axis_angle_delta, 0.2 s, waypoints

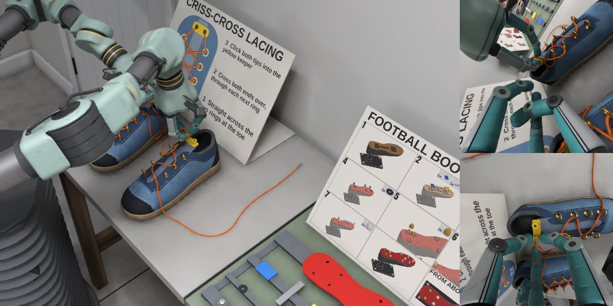R 564 93 136, 15 5 -99, -99 -5 -15, 16, tips 0 -16 147, 14 8 147, -14 8 147. L 518 173 154, 65 -62 -44, -76 -45 -48, 21, tips 0 -28 101, 12 -7 147, -12 -7 147. Base. Camera 543 -878 1000, 9 71 -70, 99 -13 0

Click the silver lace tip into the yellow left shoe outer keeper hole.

right position: 0.5 -0.7 4.5; gripper: 1.5; thumb: 0.0 -0.1 0.0; index: 0.0 0.0 0.0; middle: 0.0 0.0 0.0
left position: 0.0 0.0 0.0; rotation: -0.73 0.67 0.15 0.4; gripper: 2.1; thumb: 0.0 0.0 0.0; index: 0.0 0.0 0.0; middle: 0.0 0.1 -0.1
base: 0.0 0.0 0.0
